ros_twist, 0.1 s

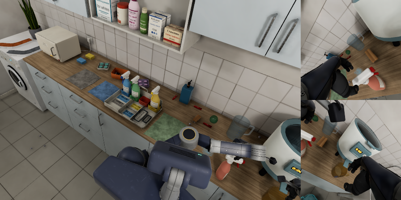R 444 -439 312, -2 -8 -100, 100 -8 -1, 38, tips 15 21 125, 24 73 125, 7 73 126, -10 40 66, -22 39 60. L 537 -177 275, -4 17 -98, -97 -22 0, 51, tips 15 -14 124, 24 -79 125, 6 -80 126, -10 -40 67, -22 -39 59. Base. Camera -226 -52 1197, 61 38 -70, 58 -82 7

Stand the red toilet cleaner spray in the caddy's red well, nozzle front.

right_twist: {linear: {x: 0.000, y: 0.000, z: 0.000}, angular: {x: 0.00, y: 0.00, z: 0.00}}
right_gripper: {position: 0.038}
right_thumb: {thumb_x: 0.000, thumb_y: 0.000, thumb_z: 0.000}
right_index: {index_x: 0.000, index_y: 0.000, index_z: 0.000}
right_middle: {middle_x: 0.000, middle_y: 0.000, middle_z: 0.000}
right_ring: {ring_x: 0.000, ring_y: 0.000, ring_z: 0.000}
right_little: {little_x: 0.000, little_y: 0.000, little_z: 0.000}
left_twist: {linear: {x: -0.002, y: 0.009, z: -0.033}, angular: {x: 0.00, y: 0.00, z: 0.00}}
left_gripper: {position: 0.049}
left_thumb: {thumb_x: 0.000, thumb_y: -0.026, thumb_z: 0.000}
left_index: {index_x: 0.000, index_y: 0.024, index_z: 0.002}
left_middle: {middle_x: 0.000, middle_y: 0.030, middle_z: -0.005}
left_ring: {ring_x: 0.000, ring_y: 0.000, ring_z: 0.000}
left_little: {little_x: 0.000, little_y: 0.000, little_z: 0.000}
cmd_vel: {linear: {x: 0.000, y: 0.000}, angular: {z: 0.00}}
